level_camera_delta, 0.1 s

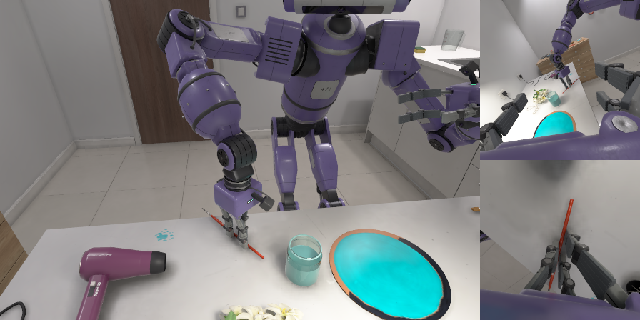R -12 539 515, 0 100 0, -72 0 -69, 6. L 417 249 612, -98 14 -17, -13 23 96, 128. Camera 558, -1 52 86, 100 2 0

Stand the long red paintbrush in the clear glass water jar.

R500499498500500500494 L500500500
